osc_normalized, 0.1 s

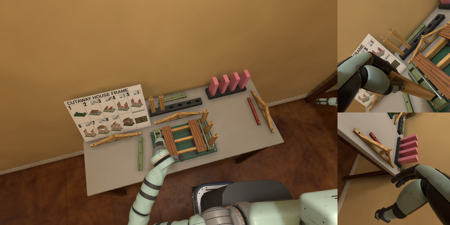R 539 -514 195, 36 -14 -92, 35 94 -1, 61, tips 13 3 104, 18 76 105, 3 76 105. L 344 407 267, 0 0 -100, -98 -18 0, 8, tips 13 -31 105, 18 -52 106, 3 -51 106. Base. Camera 104 375 1175, 42 -2 -91, -7 -100 -2

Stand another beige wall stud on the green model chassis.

[0.000, 0.000, 0.000, 0.000, 0.000, 0.000, -0.50, 0.000, 0.000, 0.000, 0.000, 0.000, 0.000, 0.000, 0.000, 0.000, -0.009, 0.001, -0.030, 0.013, -0.015, -0.028, 1.00, 0.000, 0.000, 0.000, 0.000, 0.000, 0.000, 0.000, 0.000, 0.000, 0.000, 0.000, 0.000]
